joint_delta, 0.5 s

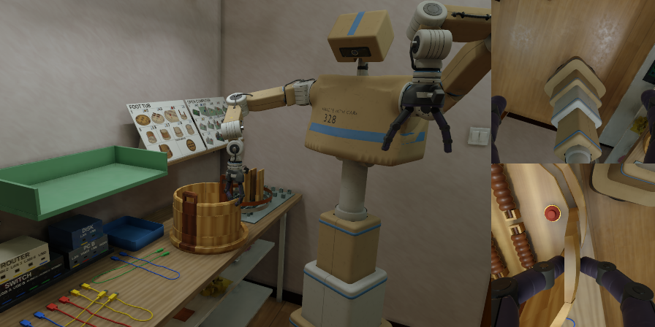R joints 76 45 -105 96 -66 -12 38, 355 -324 202, 0 0 -100, -21 98 0, 9, tips 0 -14 145, 0 12 146. L joints 156 44 -141 104 -85 41 -89, 335 401 561, 0 0 -100, 77 -64 0, 126, tips 0 75 146, 0 -74 147. Torso joints 739. Base. Camera 1189 828 716, -59 -77 -24, -80 61 2

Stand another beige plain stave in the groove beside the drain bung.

R543544527573439517573517t500493500i500509500 L500500500501500500501500 B500500500
